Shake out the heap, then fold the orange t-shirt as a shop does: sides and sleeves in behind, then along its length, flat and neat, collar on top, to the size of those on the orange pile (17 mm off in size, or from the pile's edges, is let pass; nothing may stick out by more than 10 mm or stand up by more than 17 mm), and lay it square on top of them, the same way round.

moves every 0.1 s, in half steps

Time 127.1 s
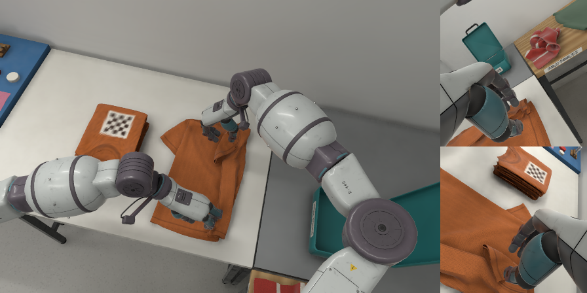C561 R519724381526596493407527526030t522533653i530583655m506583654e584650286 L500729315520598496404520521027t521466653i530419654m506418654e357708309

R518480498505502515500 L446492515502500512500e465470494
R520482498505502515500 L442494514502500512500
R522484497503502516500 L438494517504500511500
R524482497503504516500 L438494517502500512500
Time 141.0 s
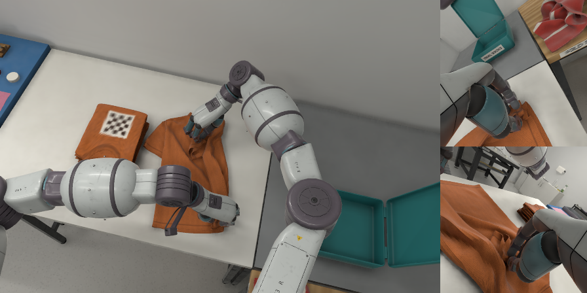C561 R501738389483598491412481456000t521553649i530571653m506570651e563675306 L514738318500600505400500503013t522459653i530425654m506425654e376700316

R497500499t502513495i499488496m500497500 Lt501484495i499510497m500505498
R497498499t503514495i500487495m500497500 Lt502476491i499515494m500508497
R497498497i500486495 L502500499t502481493
R495498497t503514495m500497499
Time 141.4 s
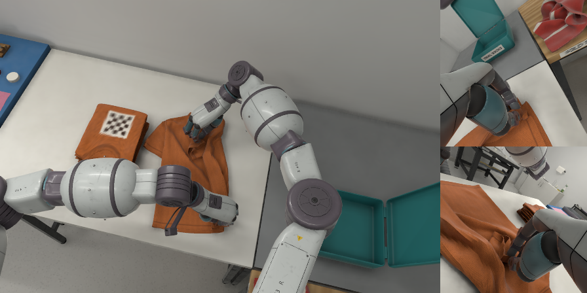C561 R501738389483598491412481456000t521554649i530571653m506568652e564675305 L514738318500600506400500503000t522449650i529430653m506431652e377700316

R497500499t503515495 Li500513495
Rt503515494i499485495m500497499 L501500502t502484494m501502499
Rm500496499
Rt503516494i499484494 Lm500503499
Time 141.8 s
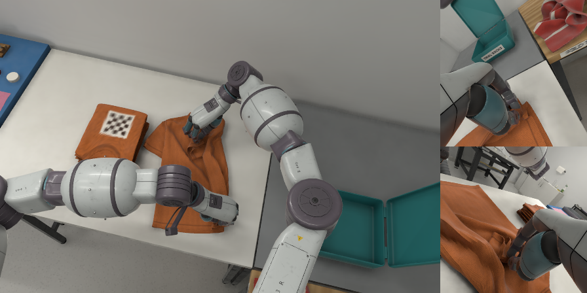C561 R500738389483598491412481456000t521554650i530570654m506568652e564675305 L514738319500600505400500503000t522447650i530429653m506433652e377700316

Li500514495
Ri499484494m501496499 Lt502484494
Li499515495
Rt504517493
Ri500483494m500495498 Lt502483493m501504499
Li499515494
hold
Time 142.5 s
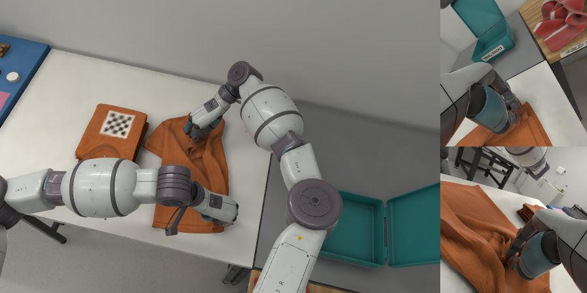C561 R500738389483598491412481456000t521553651i530570655m506567653e564675305 L514738319500600506400500503000t521447651i530430654m506434652e377700316

Rt503518493 Lt503482493
Ri498483493
Li500516494
Rt503519492m500495498
Lm500504498
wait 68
R503490501501500497500 L499494498497500499500
